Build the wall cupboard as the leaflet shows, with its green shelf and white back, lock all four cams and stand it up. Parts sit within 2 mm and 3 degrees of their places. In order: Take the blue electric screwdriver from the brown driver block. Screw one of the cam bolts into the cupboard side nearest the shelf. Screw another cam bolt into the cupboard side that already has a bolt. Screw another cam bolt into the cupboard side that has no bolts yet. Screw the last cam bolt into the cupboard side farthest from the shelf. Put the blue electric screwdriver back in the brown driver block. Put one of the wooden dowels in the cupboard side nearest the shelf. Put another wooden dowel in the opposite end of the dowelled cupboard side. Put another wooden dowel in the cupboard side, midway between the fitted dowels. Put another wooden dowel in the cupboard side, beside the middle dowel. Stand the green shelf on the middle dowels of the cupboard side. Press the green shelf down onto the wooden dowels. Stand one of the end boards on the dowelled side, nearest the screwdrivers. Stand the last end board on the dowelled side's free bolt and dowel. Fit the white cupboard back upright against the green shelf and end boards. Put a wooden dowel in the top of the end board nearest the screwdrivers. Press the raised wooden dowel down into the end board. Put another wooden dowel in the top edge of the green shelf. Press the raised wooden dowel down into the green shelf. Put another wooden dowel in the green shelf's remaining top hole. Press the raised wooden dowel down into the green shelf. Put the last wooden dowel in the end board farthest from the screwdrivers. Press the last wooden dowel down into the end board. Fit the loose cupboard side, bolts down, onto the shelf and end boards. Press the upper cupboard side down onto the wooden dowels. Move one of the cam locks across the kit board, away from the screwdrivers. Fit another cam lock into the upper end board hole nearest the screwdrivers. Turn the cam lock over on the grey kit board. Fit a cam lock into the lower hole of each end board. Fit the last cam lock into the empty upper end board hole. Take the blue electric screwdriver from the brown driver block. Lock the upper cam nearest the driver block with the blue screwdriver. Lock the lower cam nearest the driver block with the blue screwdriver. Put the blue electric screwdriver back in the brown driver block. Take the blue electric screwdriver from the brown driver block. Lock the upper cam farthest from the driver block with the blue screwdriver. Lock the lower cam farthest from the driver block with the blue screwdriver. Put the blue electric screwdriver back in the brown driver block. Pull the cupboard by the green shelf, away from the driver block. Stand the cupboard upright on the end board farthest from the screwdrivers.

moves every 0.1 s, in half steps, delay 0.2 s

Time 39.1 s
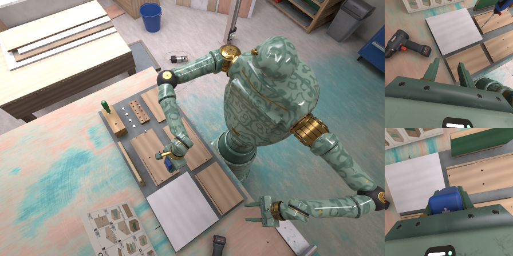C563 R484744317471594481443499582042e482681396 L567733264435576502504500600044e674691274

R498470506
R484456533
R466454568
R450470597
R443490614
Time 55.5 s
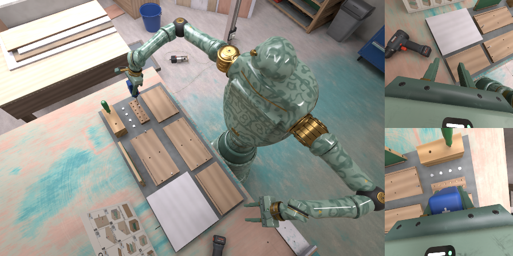C563 R428739423471594481445500583042e495682484 L567733264436576502504500600044e674692274

R502510500
R502508500
R502506500
R502504500
R502504502
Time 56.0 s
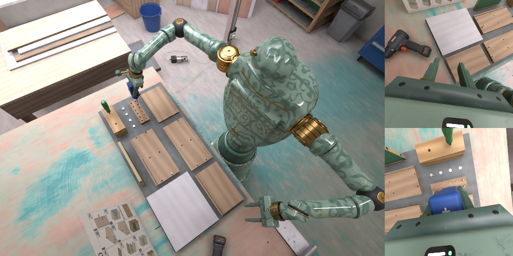C563 R428742423471594481445500583042e495682484 L567733264436576502504500600044e674692274

R500504502
hold
hold
hold
hold
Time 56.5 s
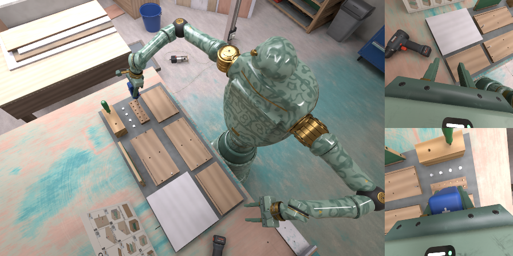C563 R428742423471594481445500583042e495682484 L567733264436576502504500600044e674692274

hold
hold
hold
R500490500
R502474500
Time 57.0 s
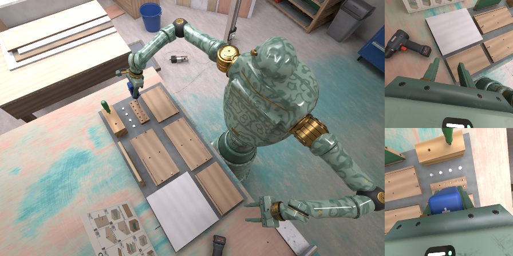C563 R428742423471594481445500583042e495682484 L567733264436576502504500600044e674692274

R500454500
R506442498500496500500
R525444486502482500500
R548456471504464498500
R573482455506446496500
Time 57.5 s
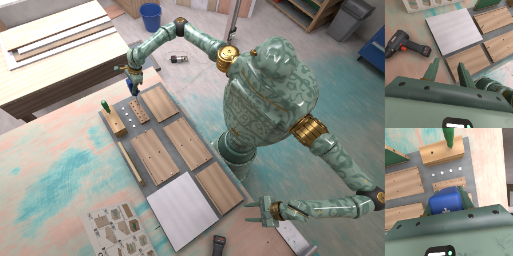C563 R429734422472594480443500582042e496681484 L567733264436576502504500600044e674692274

R591506446508436494500
R599520442506430494500
R603520440502426496500
R603518440498426496500
R603518442496426496500
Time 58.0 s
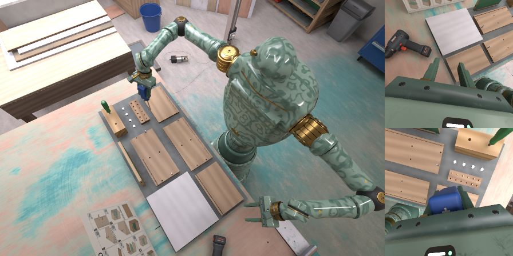C563 R449733410487596474409499542042e496681485 L567733264436576502504500600044e674692274

R601516442494428498500
R595516444492432500500e483500483
R577510455492446498500e483496483
R552506471494462498500
R527502486496480498500
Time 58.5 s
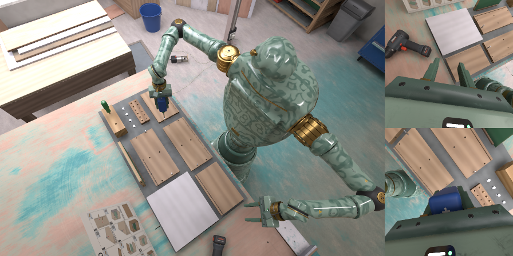C563 R475738395506594468402500480042e494682482 L567733264436576502504500600044e674691274

hold
R502498502
hold
hold
hold
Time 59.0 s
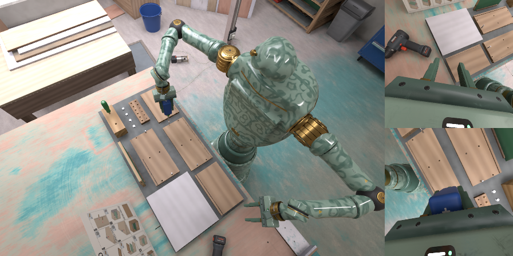C563 R480738392511594466405500469042e492682481 L567733264436576502504500600044e674692274

hold
R502502500
R502506500500500502500
R504508500
R504508500
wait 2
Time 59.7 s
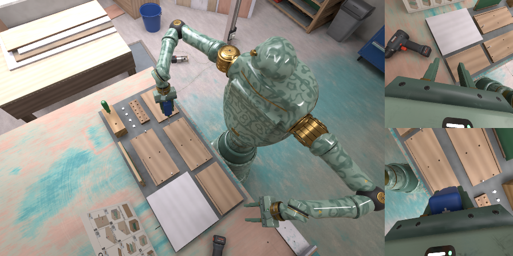C563 R480740392510594467405499469042e492682481 L567733264436576502504500600044e674692274

R500498500
R500500500
R502504500
R502504502
R502504502
R500506500
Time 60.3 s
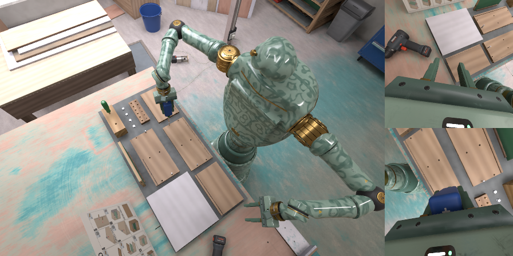C563 R480741392510594467405499469042e492682480 L567733264436576502504500600044e674692274

R500504500
R500504500
hold
hold
R500506502
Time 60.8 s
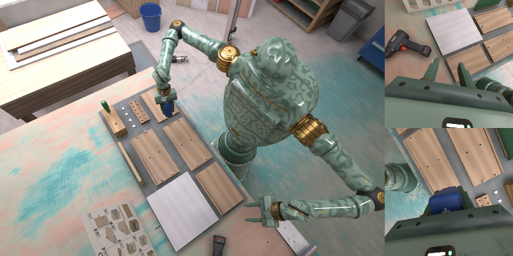C563 R480742392510594466405499468042e492682480 L567733264436576502504500600044e674692274

R500510502
R500512502
R500514502
R500516502
hold
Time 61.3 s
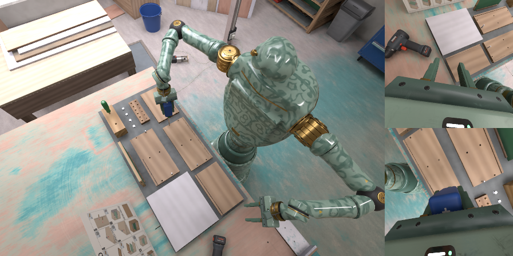C563 R480742392510594466405499468042e492682480 L567733264435576502504500600044e674692274

hold
R500516502
hold
hold
R500516500
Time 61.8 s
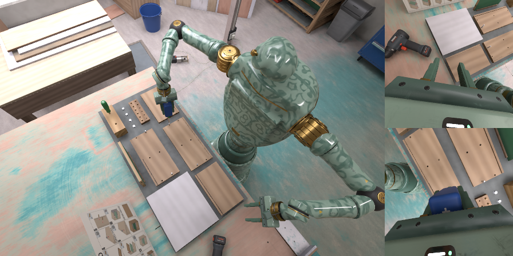C563 R480743392510594466405499468042e492682480 L567733264435576502504500600044e674692274

hold
hold
hold
R500516502
hold
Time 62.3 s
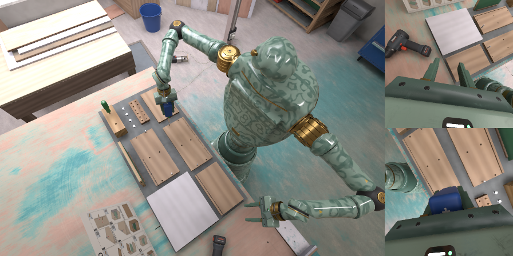C563 R480743392510594467405499468042e492683480 L567733264435576502504500600044e674692274

hold
hold
R498516500
hold
hold
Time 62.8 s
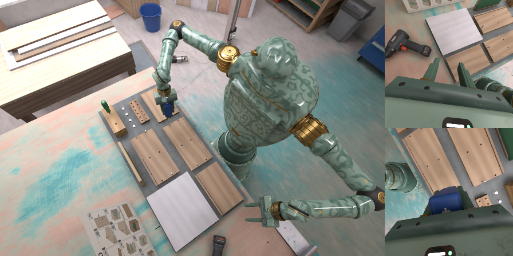C563 R480743392510594466405499468042e492683480 L567733264435576502504500600044e674692274

R500516502
hold
hold
hold
R498516500
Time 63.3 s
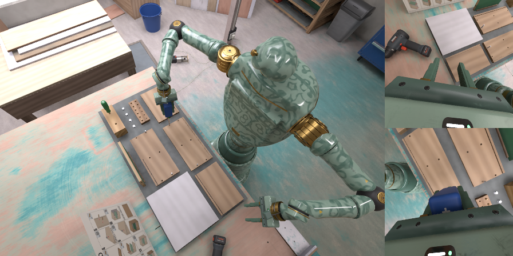C563 R480744392510594466405499467042e492683480 L567733264435576502504500600044e674692274

hold
R500516502
hold
hold
R498516500
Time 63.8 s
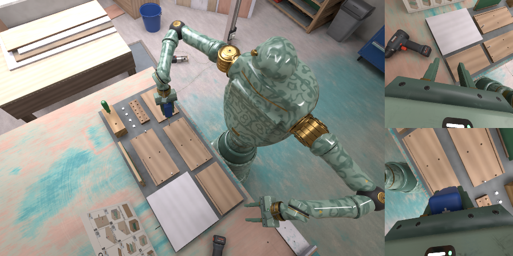C563 R480744392510594466406499467042e492683480 L567733264435576502504500600044e674692274

hold
hold
R500516502
hold
hold
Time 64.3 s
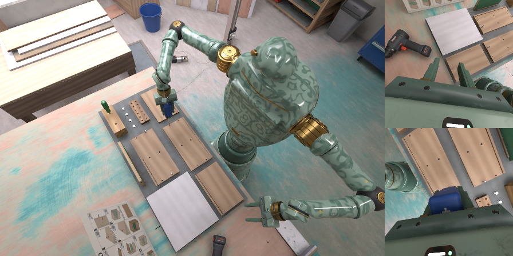C563 R480744392511594467406499467042e492683480 L567733264435576502504500600044e674692274

R498514500
R498506500
R498494502
R500480502
R496466500502504500500
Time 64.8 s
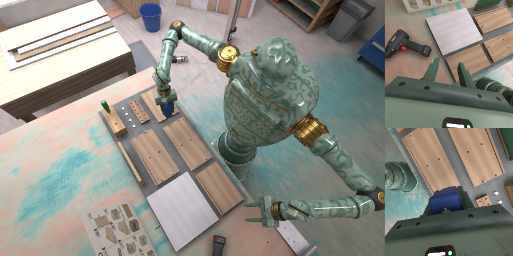C563 R480744392510594467405499467042e492683480 L567733264436576502504500600044e674692274

R468454498504514502500
R434450496504530500500
R399464494506546500500
R381484493506554500500
R373492494506558502500
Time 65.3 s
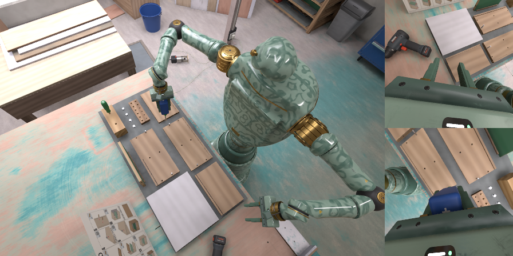C563 R473736392507594467402500479042e491681479 L567733264435576502504500600044e674692274

R371492494504560502500
R371492494502562504500e469490446
R369492494502562504500
R371490494498560506500
R373490494496560506500
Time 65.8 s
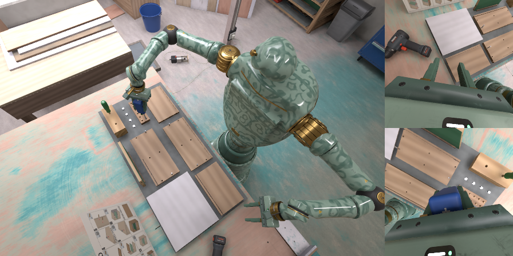C563 R441733390492596472405501530042e483680467 L567733264436576502504500600044e674692274

R374492496494560506500
R377490495494556506500
R406492496496544506500
R436492498498532506500
R468494500
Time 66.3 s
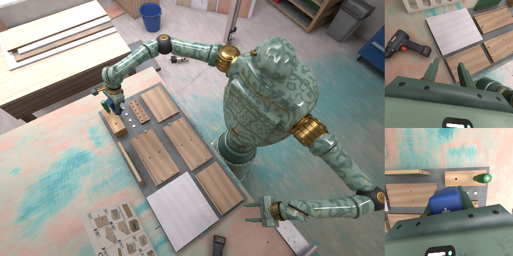C563 R408732388477595478433501574042e476679448 L567733264436576502504500600044e674692274

R490496501498506504500
hold
R502498502500500500500
hold
hold
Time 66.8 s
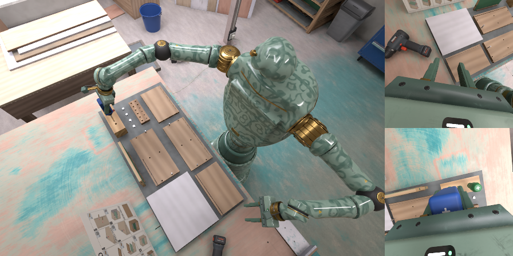C563 R399731388471594480445500583042e474679441 L567733264436576502504500600044e674692274

hold
R502502500
R502508500
R502514500
R502516500
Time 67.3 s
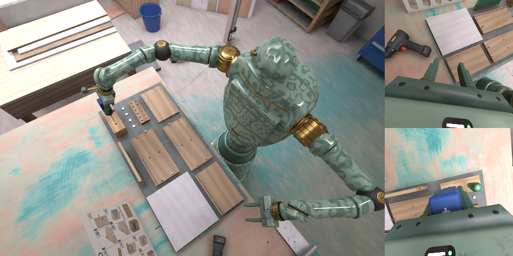C563 R399732388471594481444500583042e474680440 L567733264436576502504500600044e674692274

R502516500
R502514500
R502514500
R500514502
R500518502
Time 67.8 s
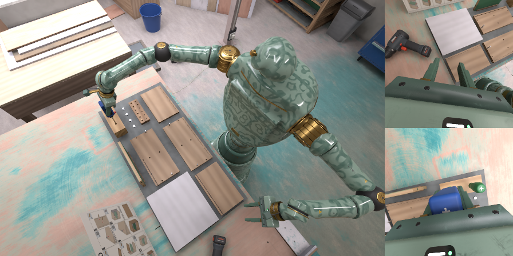C563 R399737388471594481444500583042e474682440 L567733264436576502504500600044e674692274

R502524502
R502532500e500508496
R502538500e498510492
R502540500
R502538502
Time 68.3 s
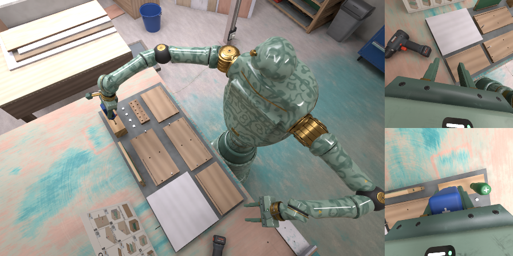C563 R399744387471594481444500583042e474684440 L567733264436576502504500600044e674692274

R500528502
R502520502
R502512500
R502506500
R502502502
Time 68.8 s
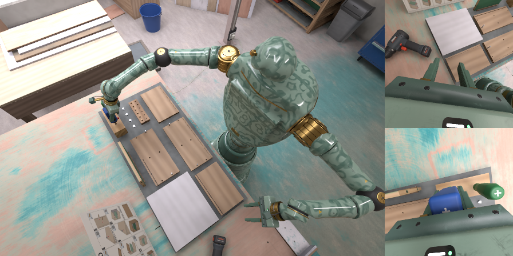C563 R399753388471594480444500583042e475688438 L567733264436576502504500600044e674692274

hold
hold
hold
R500502502502500500522
hold
R500500500
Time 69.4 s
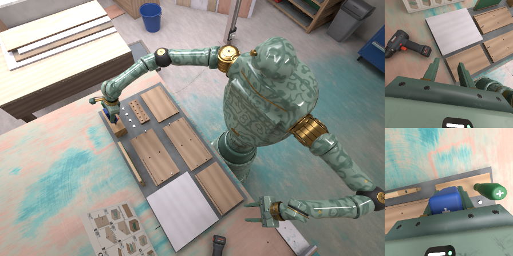C563 R399753387471594480444500583042e475689438 L567733264436576502504500600044e674692274

hold
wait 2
R506496504
R513492509
R525486518
R540478528
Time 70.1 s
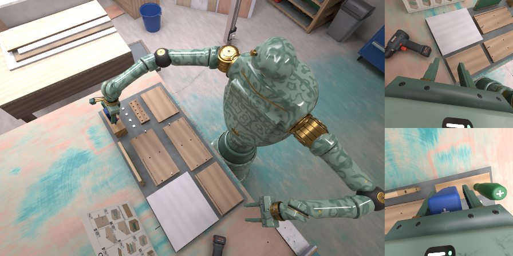C563 R400753388471594481444500583064e475689438 L567733264436576502504500600044e674692274

R548472533
R550470533
R558486533500500496500
R568512532
R574544530504500494500
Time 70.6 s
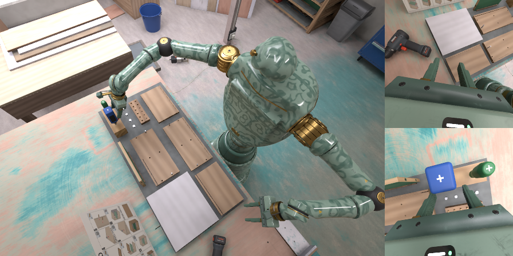C563 R409748394470594481445499583064e478685454 L567733264436576502504500600044e674692274

R571572520504500492500
R567590512504500492460e507516514
R565596508504500492460
R555580509504500492460
R543556507504500494489
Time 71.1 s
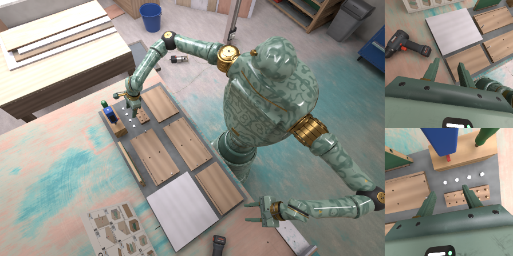C563 R427761400475595483445500583062e482687465 L567733264436576502504500600044e674692274

R526532504
R510514501
hold
hold
hold
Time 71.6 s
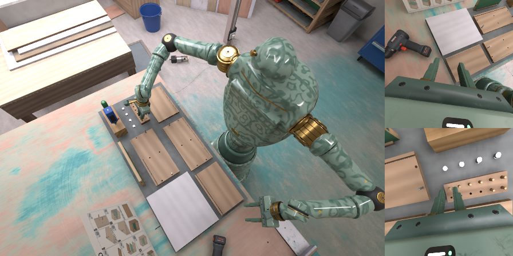C563 R436774402479597486445500583020e483690465 L567733264436576502504500600044e674692274

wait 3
R502508500
R502516500
R502530500
R500536500
R502532500
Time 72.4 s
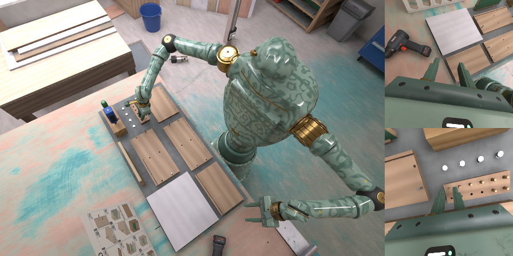C563 R436776402479597486445500583020e483691465 L567733264436576502504500600044e674692274

R500522500
R502514500
R500508500
R500504500
hold
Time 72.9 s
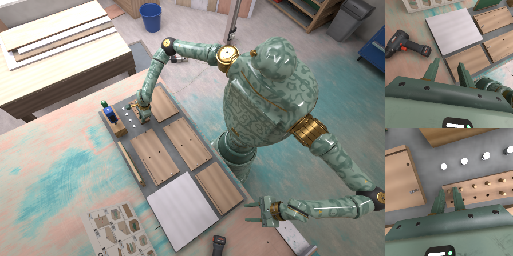C563 R437783402479597486445500583020e482694463 L567733264436576502504500600044e674692274

hold
R500498500500500500480
hold
hold
hold
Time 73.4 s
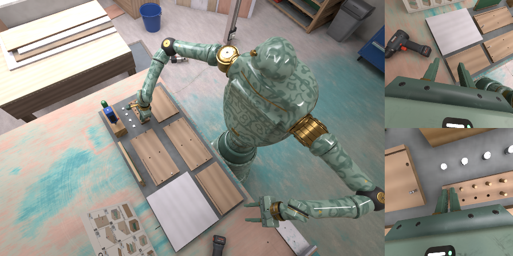C563 R437784401479597486445500583006e482694462 L567733264436576502504500600044e674692274

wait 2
R500486500
R500474500
R500464502
R502462498
R497458480
R491460454
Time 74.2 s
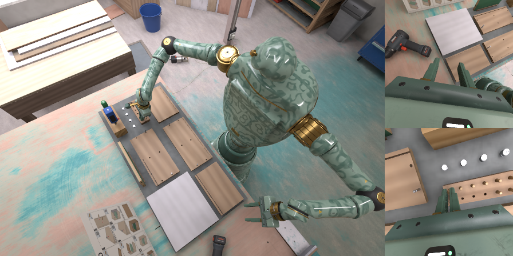C563 R436779401479597486445500583006e482692464 L567733264436576502504500600044e674692274

R486482431
R483504415e473506421
R482516409
R481514413
R486512431
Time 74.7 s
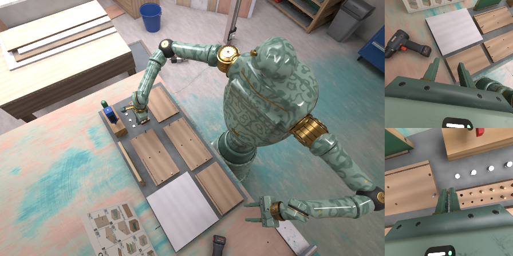C563 R434773388479597486445500583006e478692454 L567733264436576502504500600044e674692274

R491508452
R497504478
R500500494
hold
hold
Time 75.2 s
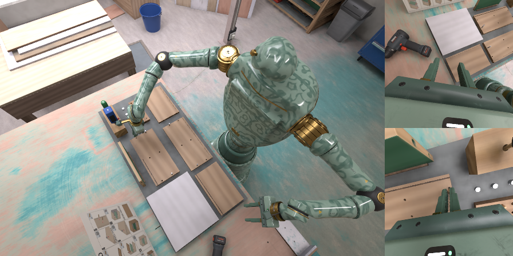C563 R431776373479597486445500583006e476695439 L567733264436576502504500600044e674691274

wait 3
R500506500
R500512500
R500520500
R500524502
R500522502
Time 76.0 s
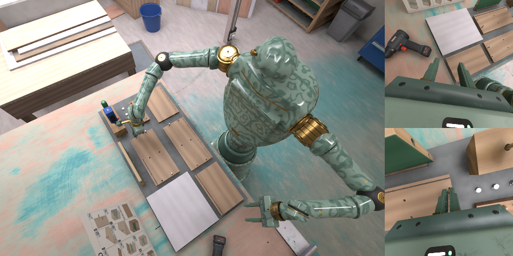C563 R431777373479597486445500583006e476695438 L567733264436576502504500600044e674691274

R500514500
R500506500
R500504500
hold
hold
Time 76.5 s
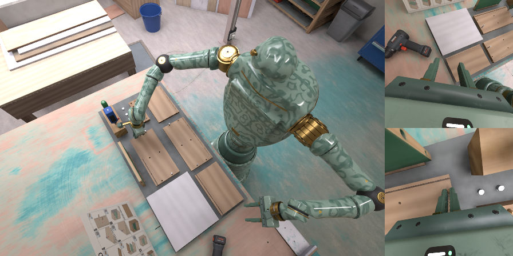C563 R431782373479597486445501583006e476698437 L567733264436576502504500600044e674691274

hold
hold
R500506500
R500510500
R498514500
R498518500
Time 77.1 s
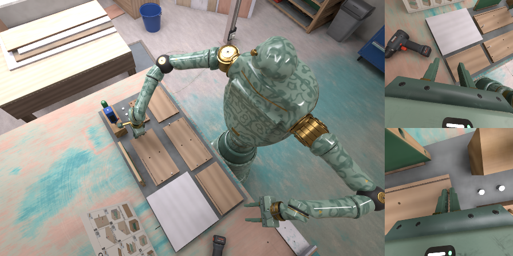C563 R430782373479597486445500583006e476698437 L567733264436576502504500600044e674691274

hold
hold
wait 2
R500508502500500500514
R500502502
hold
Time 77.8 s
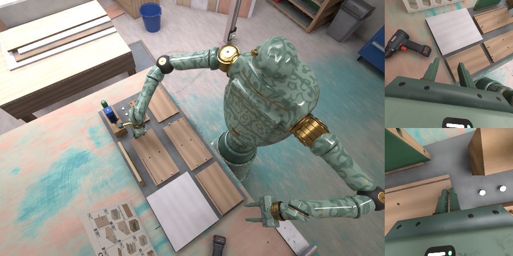C563 R430783373479597485445500583006e476699436 L567733264435576502504500600044e674691274

R500490500
R502472500
R502454504
R502448528
R502452558
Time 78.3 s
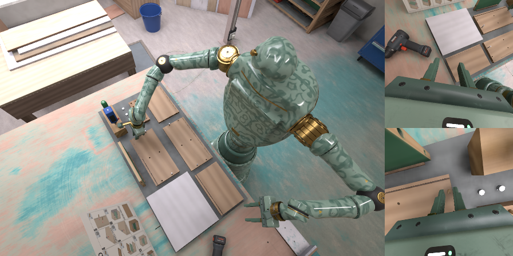C563 R430781373479597485445500583020e476698437 L567733264436576502504500600044e674691274

R505472588e511472579
R506494604
R507506610
R506508606
R505504584
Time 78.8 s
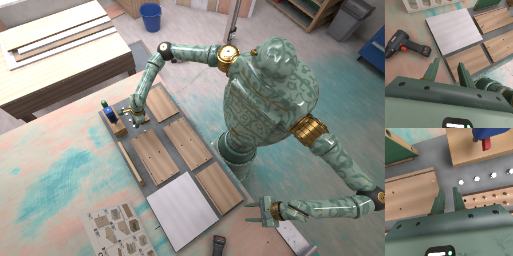C563 R431772389478596485445500583020e478691454 L567733264436576502504500600044e674691274

R504504558
R502500528
R501500510
hold
R500500500
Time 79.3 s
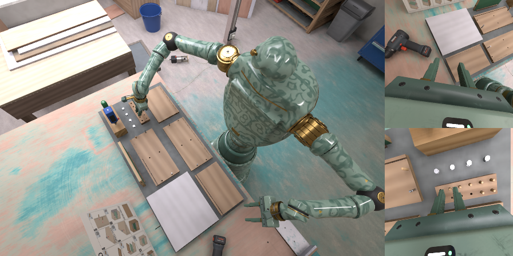C563 R432774408478597485445500583020e484690468 L567733264436576502504500600044e674691274

hold
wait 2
R500508500
R500518500
R502532500
R502538500
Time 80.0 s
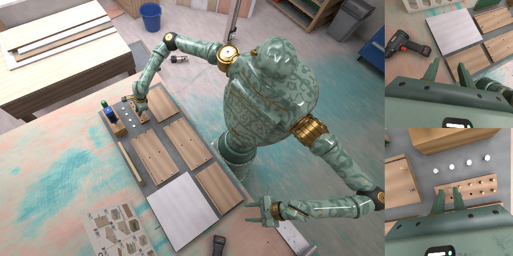C563 R432775408479597486445500583020e484690468 L567733264436576502504500600044e674691274

R502534500
R500524500
R500514500
R500508500
hold
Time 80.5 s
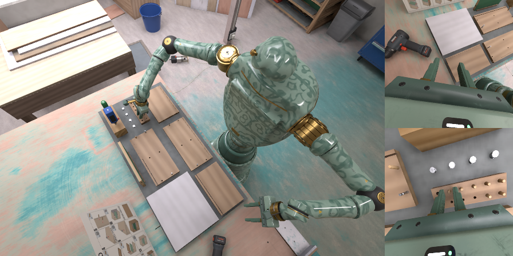C563 R432783408479597485445500583020e483693465 L567733264436576502504500600044e674691274

R500500500
R500500500500500498480
hold
hold
hold
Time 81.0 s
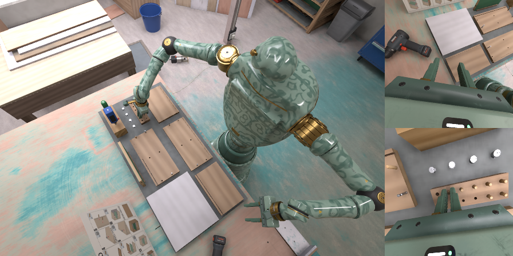C563 R432784408479597485445501583006e483694464 L567733264436576502504500600044e674691274

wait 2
R502486502
R502474502
R500464500
R502460494
R512452469500498500500
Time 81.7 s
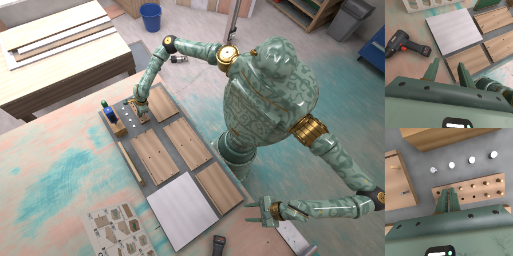C563 R432780408479597485445501583006e483693466 L567733264436576502504500600044e674691274

R526452438500494500500
R539466409500492500500e477488457
R543486391500492500500e472496438
R547498385502492500500
R547502385500492500500
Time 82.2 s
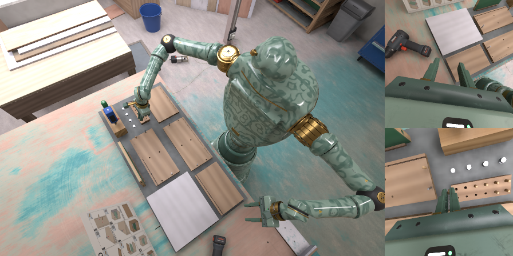C563 R438770393480597484441501581006e481689463 L567733264436576502504500600044e674692274

R547502385498490500500
R549504385500490500500
R549506383500490500500
R547508383500492500500
R549508385498492500500e504510396
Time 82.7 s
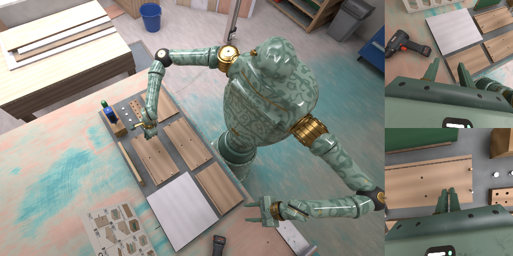C563 R451771363481597484435500576006e475692441 L567733264436576502504500600044e674692274

R549508385498492500500e511508393
R549508383498490500500
R549510385500490500500
R547510387500490502500
R545510391498492502500
